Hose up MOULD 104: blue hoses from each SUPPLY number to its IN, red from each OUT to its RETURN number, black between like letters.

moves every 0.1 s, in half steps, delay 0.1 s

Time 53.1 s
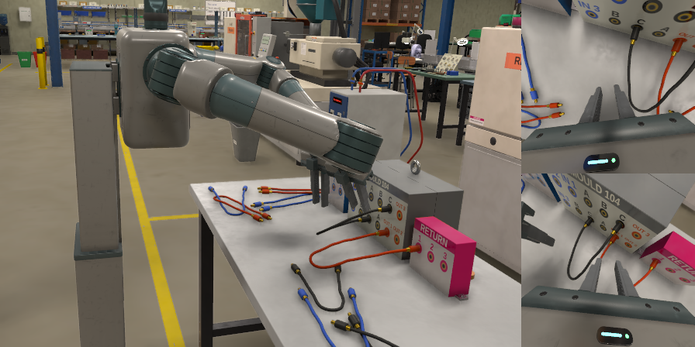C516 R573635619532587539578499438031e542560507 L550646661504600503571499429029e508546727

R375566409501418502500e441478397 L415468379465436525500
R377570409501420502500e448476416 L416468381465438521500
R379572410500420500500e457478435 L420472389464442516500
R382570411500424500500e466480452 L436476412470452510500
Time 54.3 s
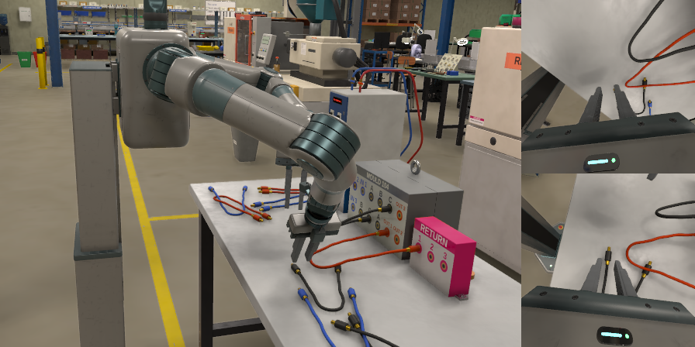C516 R531659587486586548596500528029e528554485 L528638629494595469598500481029e505556728

R498498501
R495504509
R491516522498498499500
R487532536498496499500
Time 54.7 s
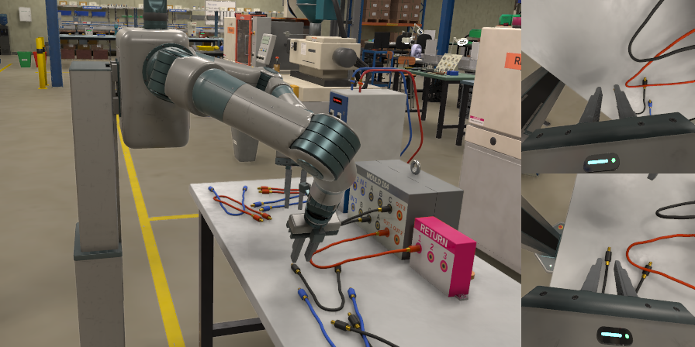C516 R531660589486586548596500529029e529556486 L528638629494595469598500481029e505555728

R486550542
R487556536
R490550520500498500500e517532534
R494534507e510518522
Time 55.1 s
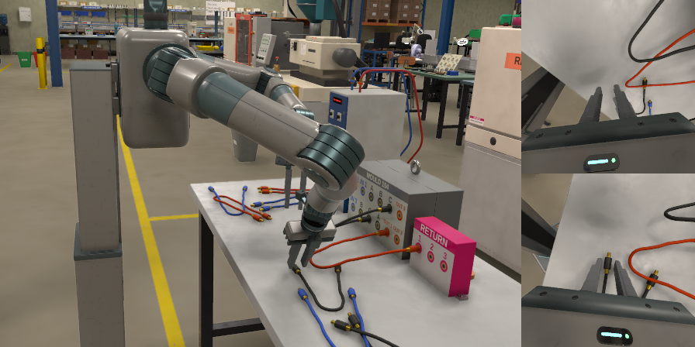C516 R529670595484587547595500531029e532562493 L528638629494595469598500481029e505556728

Re507506512
R498506501
R498500501
hold
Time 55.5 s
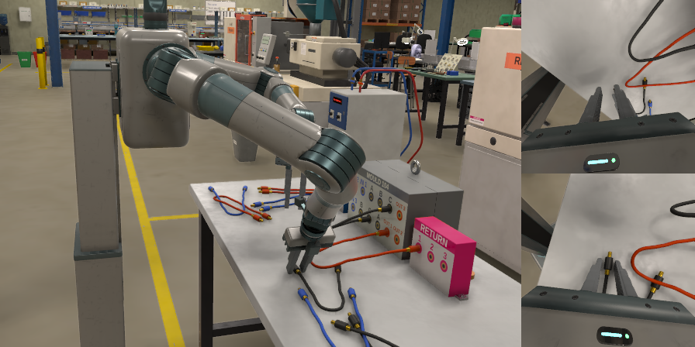C516 R529672595484587547595500531029e533563494 L528638629494595469598500481029e505555728

hold
R498498501500500500471
hold
hold
hold
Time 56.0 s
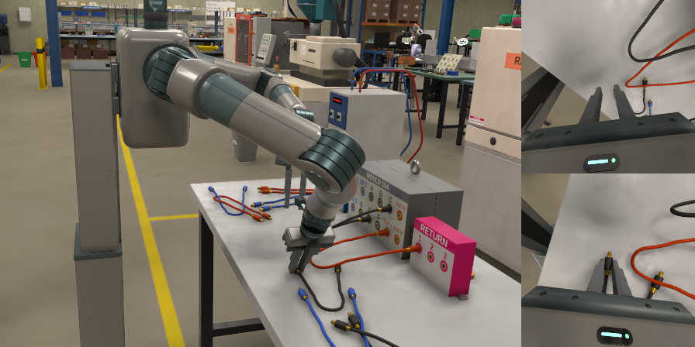C516 R529672595484587548595500531017e533563494 L528638629494595469598500481029e505555728

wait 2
R498488501
R496472501
R494446498500498500500
R488422497502494501500
R479394492506488502500e489442466
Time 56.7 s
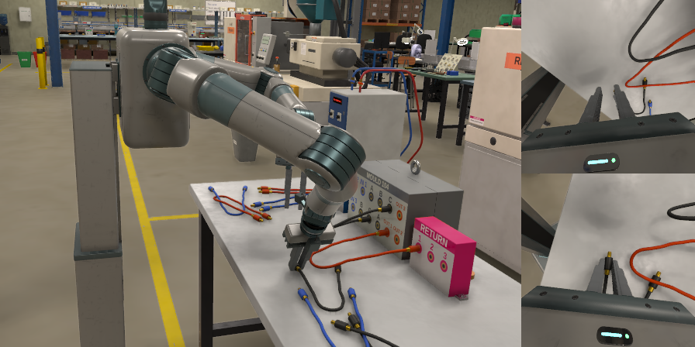C516 R529666594484587548595500531017e532559491 L528638629494595469598500481029e505555728

R470374487512484503500e480430454
R461360482515476506500
R456354479518472510500
R450352477519468512500
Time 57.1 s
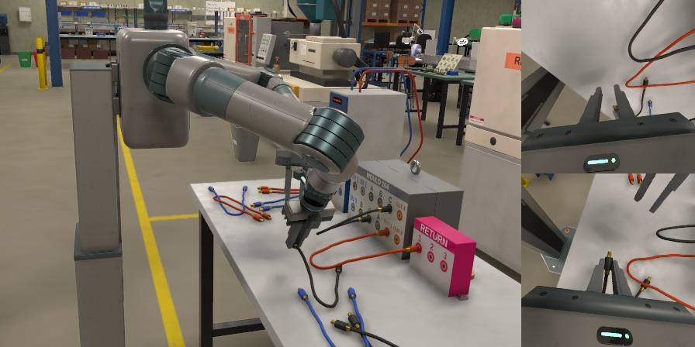C516 R524645592478583551591500541017e527547482 L528638629494595468598500481029e505556728

R447352476521466513500 L498500499
R445352475521466514500 L501504488498500499500
R443354473521466514500e459460463 L509512469496500501500
R443362473519468514500 L518524439493500502500
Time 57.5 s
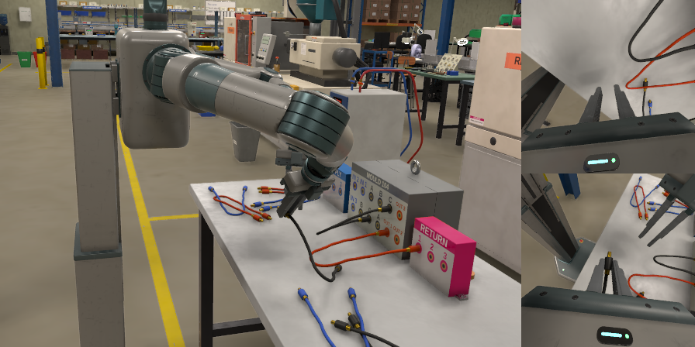C516 R516620587462575554582500557017e518540473 L528638627494595468598500481029e506557727

R444372471517470513500 L524536411489500503500
R447394474511476512500 L530544390487500502500
R454414478509480511500 L533548382487500502500
R465442483 L535548381487500500500
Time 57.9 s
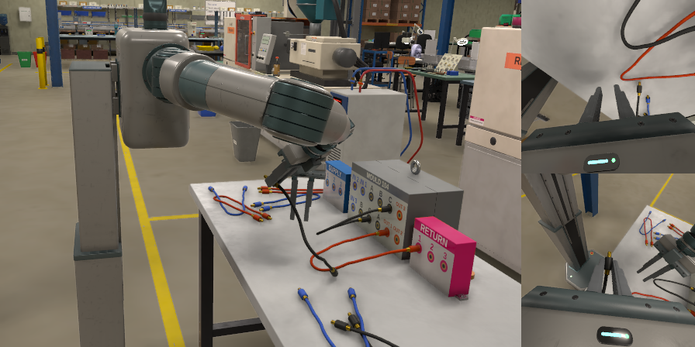C516 R507599582449567554572500570017e512536468 L533645612492592462598501480029e510565713

R476462491 L531546388487500500500
L525536409487498500500
R492492500500498500500 L517524436
L510512465494498498500
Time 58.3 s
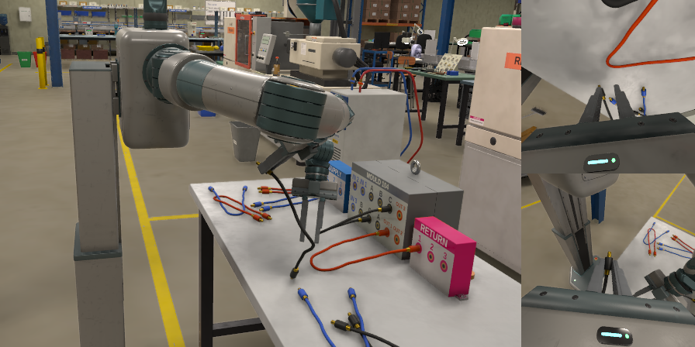C516 R504593580444564553569500573017e510535467 L539653593490589456598501481029e512574699

hold
hold
hold
R498498501
